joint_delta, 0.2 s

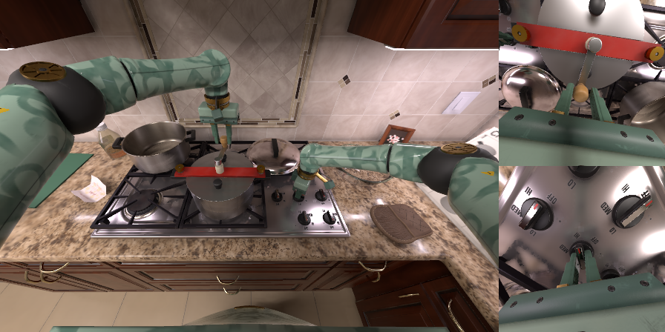R joints 83 29 -113 73 110 -72 7, 513 -201 35, 0 1 -100, -86 51 0, 13. L joints 105 9 -109 55 141 -100 68, 572 89 262, 0 0 -100, 11 99 0, 31. Torso joints 466. Base. Head 0 45. Camera 111 1 596, 71 0 -71, 0 -100 0

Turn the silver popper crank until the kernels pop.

R500500501494504497496487 L525542460546513531685499 B500500500
